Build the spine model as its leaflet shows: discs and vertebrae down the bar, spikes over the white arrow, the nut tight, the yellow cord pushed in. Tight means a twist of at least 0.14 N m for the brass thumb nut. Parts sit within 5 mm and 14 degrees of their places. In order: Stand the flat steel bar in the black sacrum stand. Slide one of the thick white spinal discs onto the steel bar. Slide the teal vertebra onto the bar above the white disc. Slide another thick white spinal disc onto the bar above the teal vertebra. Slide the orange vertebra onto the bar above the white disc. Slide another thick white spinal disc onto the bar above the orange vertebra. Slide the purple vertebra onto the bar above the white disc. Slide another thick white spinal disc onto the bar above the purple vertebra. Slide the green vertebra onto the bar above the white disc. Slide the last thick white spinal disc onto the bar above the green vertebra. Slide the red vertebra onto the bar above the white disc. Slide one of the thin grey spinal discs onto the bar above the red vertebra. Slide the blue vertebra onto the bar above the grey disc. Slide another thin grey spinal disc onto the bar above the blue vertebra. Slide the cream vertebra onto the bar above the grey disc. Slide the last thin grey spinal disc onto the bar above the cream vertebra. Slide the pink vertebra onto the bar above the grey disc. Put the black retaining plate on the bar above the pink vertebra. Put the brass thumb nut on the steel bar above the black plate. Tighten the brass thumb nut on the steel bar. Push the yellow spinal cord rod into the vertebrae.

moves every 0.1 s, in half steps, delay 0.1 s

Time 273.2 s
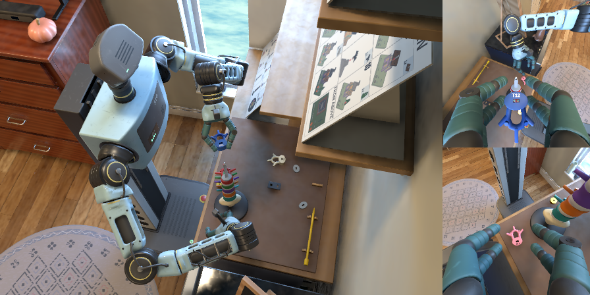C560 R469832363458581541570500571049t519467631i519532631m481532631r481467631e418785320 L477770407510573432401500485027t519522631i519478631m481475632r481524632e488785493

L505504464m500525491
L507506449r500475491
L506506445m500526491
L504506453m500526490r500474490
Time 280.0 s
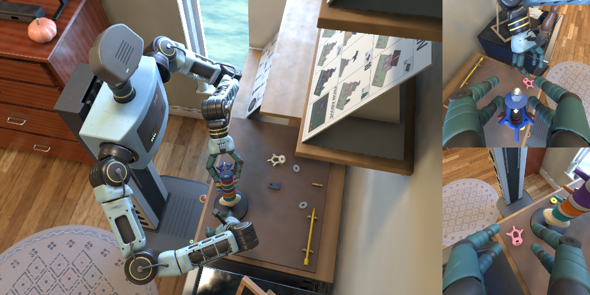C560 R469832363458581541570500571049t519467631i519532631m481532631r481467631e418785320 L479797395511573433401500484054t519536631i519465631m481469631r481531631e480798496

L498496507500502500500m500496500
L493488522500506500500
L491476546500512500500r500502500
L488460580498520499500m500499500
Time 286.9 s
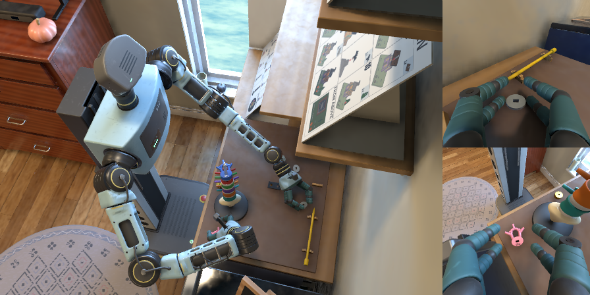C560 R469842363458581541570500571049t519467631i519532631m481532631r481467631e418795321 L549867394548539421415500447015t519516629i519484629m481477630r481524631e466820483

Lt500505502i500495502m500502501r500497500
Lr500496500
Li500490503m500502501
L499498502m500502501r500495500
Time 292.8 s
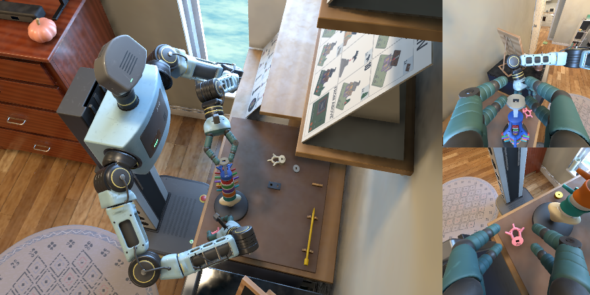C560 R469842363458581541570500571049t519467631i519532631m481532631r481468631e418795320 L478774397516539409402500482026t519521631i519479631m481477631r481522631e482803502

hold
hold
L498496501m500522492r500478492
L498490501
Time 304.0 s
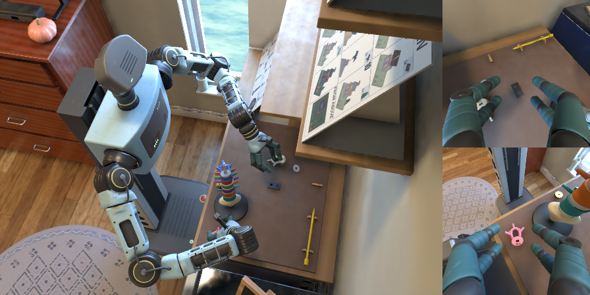C560 R469842363458581541570500572049t519467631i519532631m481532631r481467631e418795320 L521840426553574457442495419049t519533631i519467631m481467631r481533631e467813520

L551560567505430495500e481530476
L545552569505434495500
L540544566505440495500e480528472
L529534555505452495500e474532470
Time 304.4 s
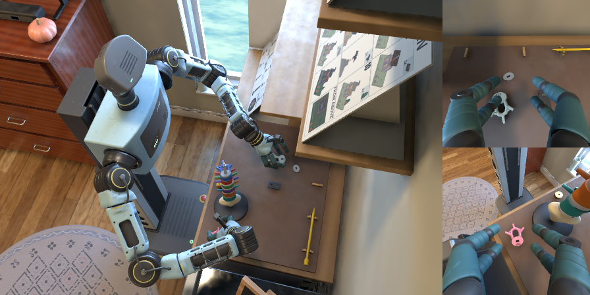C560 R469842363458581541570500571049t519467631i519532631m481532631r481467631e418795320 L531851438566573484478498402049t519533631i519467631m481467631r481533631e464818516

L519524541503464495500e472530470
L508514525e480522478
L504506514501490498500e488512487
hold
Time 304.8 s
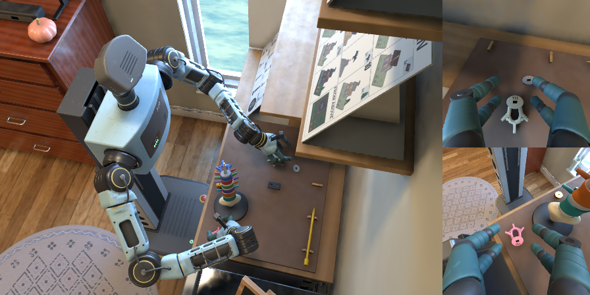C560 R469842363458581541570500572049t519467631i519532631m481532631r481468631e418795320 L535855444570572498498500400049t519533631i519467631m481467631r481533631e460822513

hold
hold
L498518501500504500500t500499500i500501500m500502500r500498500
L496538499500508500500m500501500r500499500
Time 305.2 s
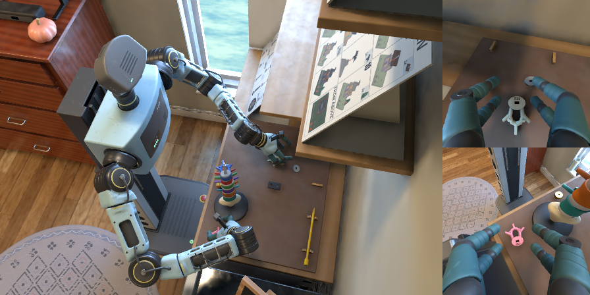C560 R469842363458581541570500571049t519467631i519532631m481532631r481467631e418795320 L535855445570571499499500400049t519533631i519467631m481467631r481533631e459822512

L496550499500508500500
L498548501
L498538501e483512490
L498528501e480514489
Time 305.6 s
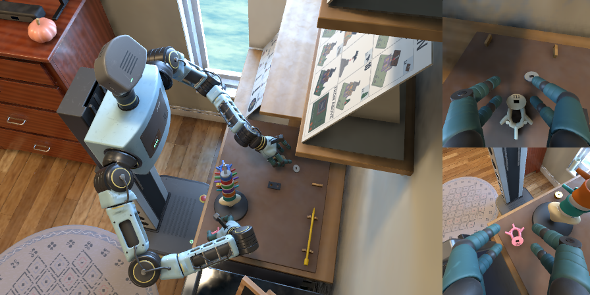C560 R469842363458581541570500572049t519467631i519532631m481532631r481467631e418795320 L535863444570572496495500400048t519532631i519468631m481468631r481532631e457824512

Le485510489
hold
hold
L499500502
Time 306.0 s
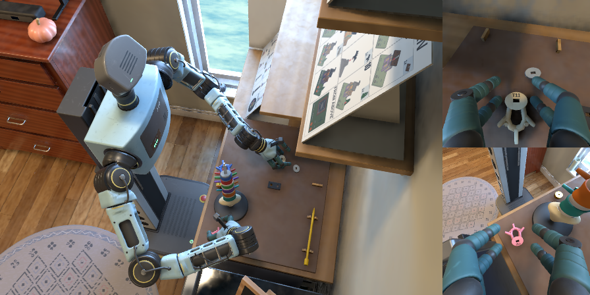C560 R469842363458581541570500571049t519467631i519532631m481532631r481468631e418795320 L534866444570572496495500400048t519532631i519468631m481468631r481532631e455825511

hold
Lt500494500i500506500m500506500r500494500
Lt500498500i500502500m500502500r500498500
Lt500495499i500507499m500508499r500492499
Lt500495500i500505500m500505500r500495500
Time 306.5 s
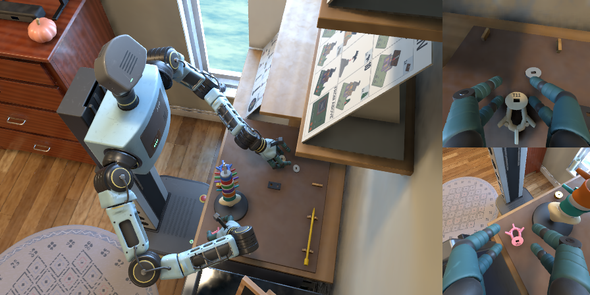C560 R469842363458581541570500572049t519467631i519532631m481532631r481467631e418795320 L534866444570572496495500400041t519529631i519471631m481471631r481529631e455825511

Lm500505500r500495500
Lt500496500i500504500m500504500r500496500
Lt500496500i500504500m500499500r500501500
Lt500498500i500502500m500503500r500497500
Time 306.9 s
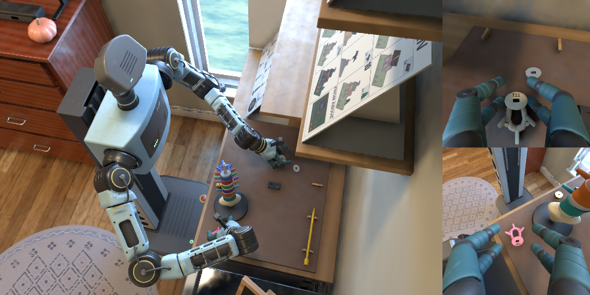C560 R469842363458581541570500571049t519467631i519532631m481532631r481467631e418795320 L534866444570572496495500400030t519523631i519476631m481475631r481525631e455825511

Lt500496499i500506499m500508498r500492498
Lt500494497i500510497m500513496r500486496
Lt500493498i500511497m500514496r500486496
hold
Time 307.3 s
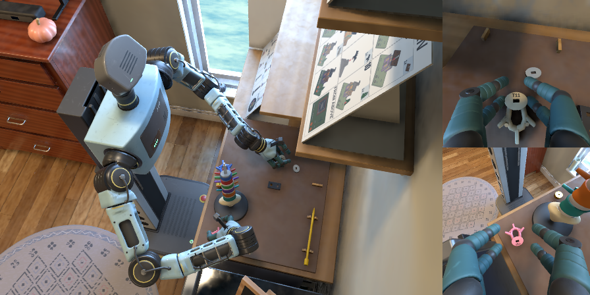C560 R469842363458581541570500571049t519467631i519532631m481532631r481467631e418795320 L534866444570572496495500400016t519517629i519485629m481476631r481524631e455825511

Li500504499
Li500501499
Lt500506502i500491503m500504500r500496500
Lt500506502m500505500r500495500
L498496501i500492503r500494500
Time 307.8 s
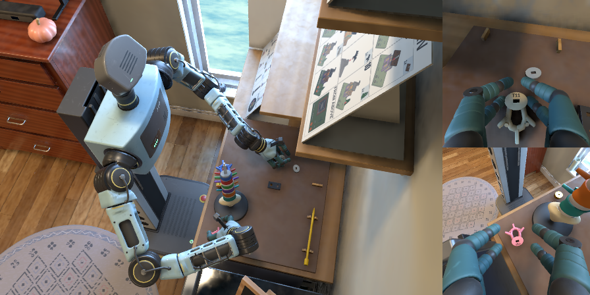C560 R469842363458581541570500572049t519467631i519532631m481532631r481467631e418795320 L534866444570572496495500400016t519517630i519485629m481475631r481525631e455825511

L498476501m500507500r500493500
L498450499m500508499r500492499
L490420492501506502500m500509499
L475402482502512506500r500491498e524486504
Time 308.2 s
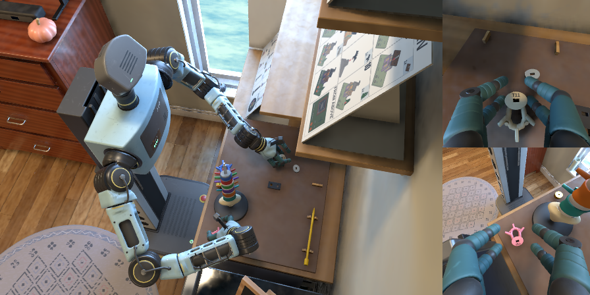C560 R469842363458581541570500571049t519467631i519532631m481532631r481467631e418795320 L534861444570572496494500400024t519521631i519480631m481475632r481524632e456824512

L446406458503528512500m500510498r500490497e527486499
L421420436506542517500e526490489
L404430424508554523500m500511497r500489497e526492479
L402426424506558523500m500512497r500488497e530490474
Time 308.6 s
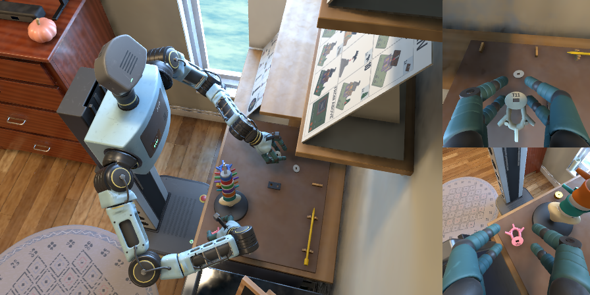C560 R469842363458581541570500572049t519467631i519532631m481532631r481467631e418795320 L524845436563577486476501403025t519521631i519480631m481476633r481524632e460822511

L408412439502562516500m500513496e531484484
L417398460498564507500r500487496e531480498
L432380485493564498500m500514496e529474517
L442368501489562490500m500514495r500486495e530468527
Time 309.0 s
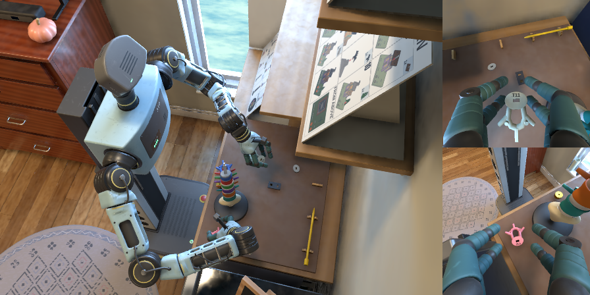C560 R469842363458581541570500572049t519467631i519532631m481532631r481467631e418795320 L508829425547581466442500418025t519521631i519479631m481476632r481524632e465819510

L447364501487560489500m500515495r500485495
L445364494489556488500
L438368477490552492500m500516495r500484495
L435372463493546496500e572440450
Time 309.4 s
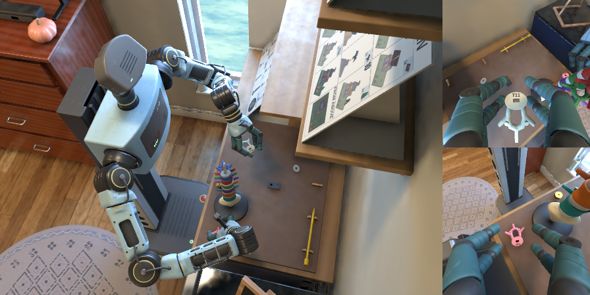C560 R469842363458581541570500571049t519467631i519532631m481532631r481467631e418795320 L499805424537575446418500443025t519521631i519479631m481476632r481524632e472813510

L430376452495542497500m500517494r500483494e584412451
L426382447496540499500r500482494e586388457
L428388444496536499500m500518494e571392448
L433400447496532501500r500481494e555396449
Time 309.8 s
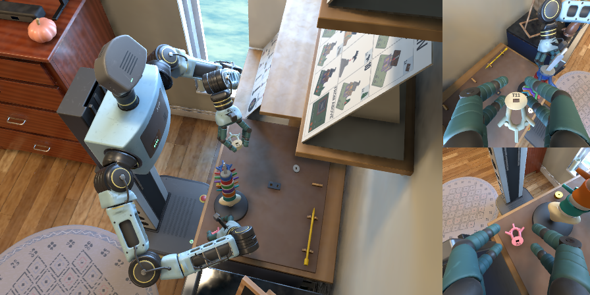C560 R469842363458581541570500572049t519467631i519532631m481532631r481467631e418795320 L486784415524573436406500466025t519521631i519479631m481476632r481524631e487796501

L444420459496526501500m500519493e535420454
L459444471498520501500m500520493r500480494
L476468486498512501500r500480493
L488484495m500521493r500479493
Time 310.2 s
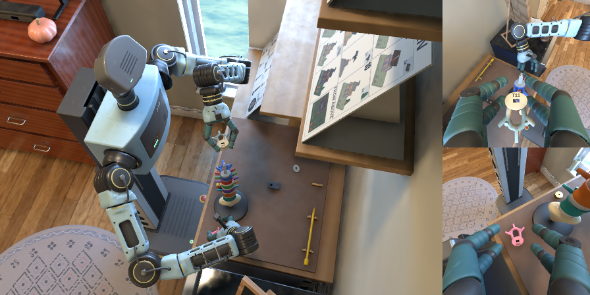C560 R469842363458581541570500572049t519467631i519532631m481532631r481467631e418795320 L477771408514572432402500480025t519521631i519479631m481476632r481524632e492785494

Lm500521492
Lm500522492r500478492
Lr500477492
L498500501
L501502487m500523492r500476492
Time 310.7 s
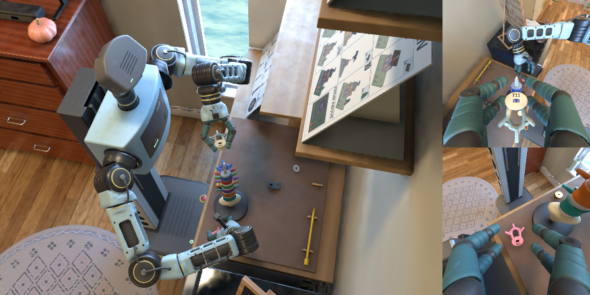C560 R469842363458581541570500572049t519467631i519532631m481532631r481467631e418795320 L476770407513572432402500481025t519521631i519479631m481477631r481524632e492785493

L503504472500502500500m500523491
L506506453m500524491r500475491
L508508442500504500500
L509506446m500525490r500474490
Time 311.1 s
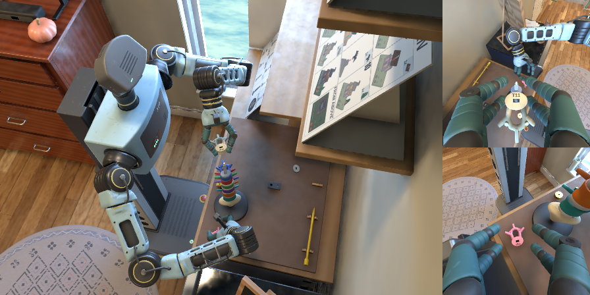C560 R469842363458581541570500572049t519467631i519532631m481532631r481467631e418795320 L478771401512572432402500482025t519521631i519479631m481477631r481524632e492784488

L506504459
L503502479498502499500m500526490r500473490
hold
Lm500527489r500472489
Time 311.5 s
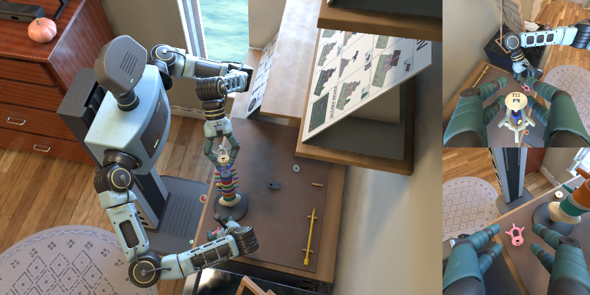C560 R469842363458581541570500572049t519467631i519532631m481532631r481467631e418795320 L479772394511572432401500484025t519521631i519479631m481477631r481523632e491783485

hold
Lm500528489r500471489
hold
Lm500529488r500471488
L497500503r500470488
L497504505m500530488
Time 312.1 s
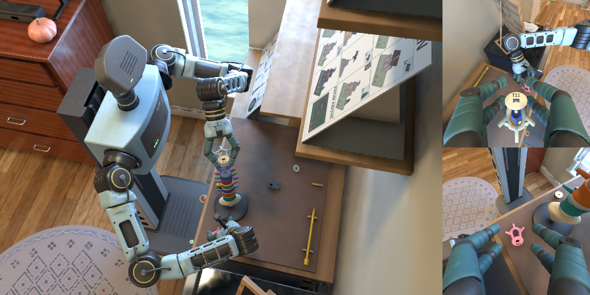C560 R469842363458581541570500571049t519467631i519532631m481532631r481467631e418795320 L479772394511572431401500484025t519521631i519479631m481477631r481523632e491784485

L499506504r500469487
L499508502m500531487
L499510502
L499510502r500468486
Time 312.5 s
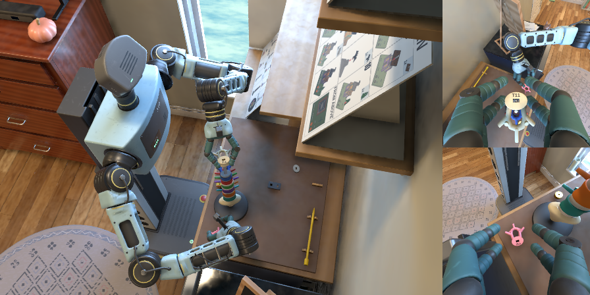C560 R469842363458581541570500571049t519467631i519532631m481532631r481467631e418795320 L479773394511572431401500484025t519521631i519479631m481477632r481523632e491785486

L499510502m500532486
L497510503r500467486
L497510503m500533486r500467485
L497512503
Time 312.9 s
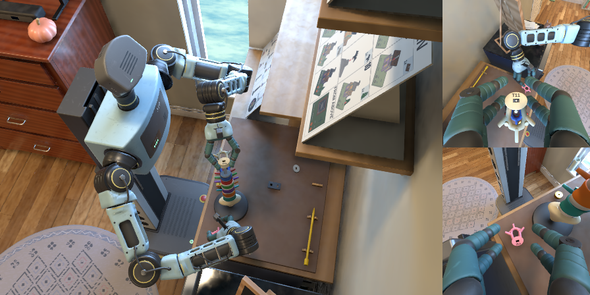C560 R469842363458581541570500571049t519467631i519532631m481532631r481467631e418795320 L479775394511572431401500484025t519521631i519479631m481477632r481523632e491786486

L499512502m500534485r500466485
L499512504
L499510504r500466484
L499510502m500535484r500465484
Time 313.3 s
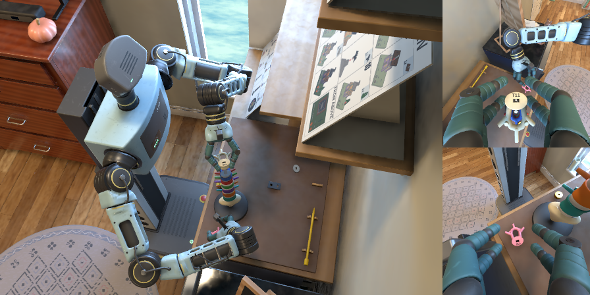C560 R469842363458581541570500571049t519467631i519532631m481532631r481467631e418795320 L479778394511572431401500484025t519521631i519479631m481477632r481523632e491788487

L499510502
L499508502m500536483r500465483
Lr500464483
hold
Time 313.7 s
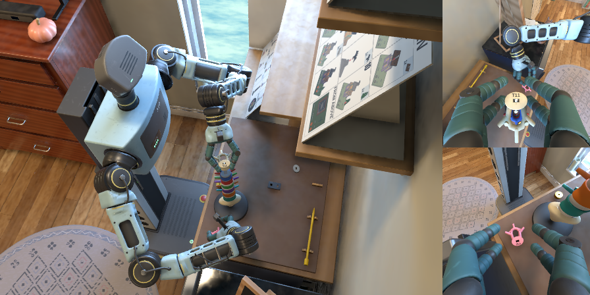C560 R469842363458581541570500571049t519467631i519532631m481532631r481467631e418795320 L479779394511572431401500484025t519521631i519479631m481477632r481523632e490789488

Lm500537482r500464482
Lr500463482
Lm500538482
Lr500463481
L499502502m500538481r500462481
L497518505
L497534505m500539481r500462480
L498548507r500461480
